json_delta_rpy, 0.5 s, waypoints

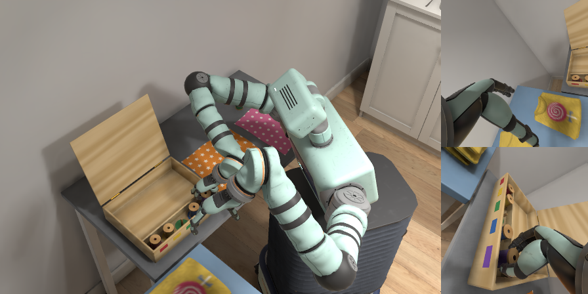R 460 -71 63, -2 -26 -97, 100 -7 0, 27, tips 13 16 104, 18 56 105, 3 56 106. L 515 276 410, 0 0 -100, -100 0 0, 81, tips 13 10 103, 18 -89 104, 3 -90 105. Base. Camera 673 897 1332, -18 -66 -72, -96 28 -1

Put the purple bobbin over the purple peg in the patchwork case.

{"right": {"position": {"x": 0.1, "y": -0.4, "z": -16.3}, "rotation": {"roll": 0.1, "pitch": 0.0, "yaw": 0.0}, "grip": 0.15, "thumb": {"thumb_x": -0.9, "thumb_y": 10.0, "thumb_z": -2.0}, "index": {"index_x": -0.5, "index_y": -5.1, "index_z": -1.4}, "middle": {"middle_x": 0.7, "middle_y": -5.7, "middle_z": -1.8}}, "left": {"position": {"x": 0.3, "y": -0.7, "z": 0.0}, "rotation": {"roll": 0.1, "pitch": 0.0, "yaw": 0.0}}, "base": {"forward": 0.3, "left": 0.0, "turn_left": 0.0}}
